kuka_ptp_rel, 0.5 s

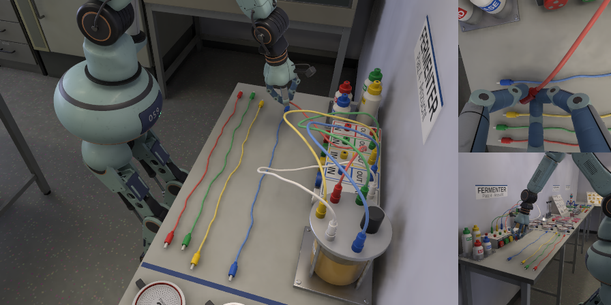R joints -5 26 116 26 20 109, 478 84 109, 21 18 -96, -58 -77 -27, 6, tips 0 -17 146, 6 6 143, -5 6 144. Torso joints 289. Base. Camera 602 -827 756, -23 69 -69, 95 31 -1

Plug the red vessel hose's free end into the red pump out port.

PTP_REL {A1 -2.05, A2 -2.65, A3 4.72, A4 -9.38, A5 -17.68, A6 -1.49}
GRIP(8.4)
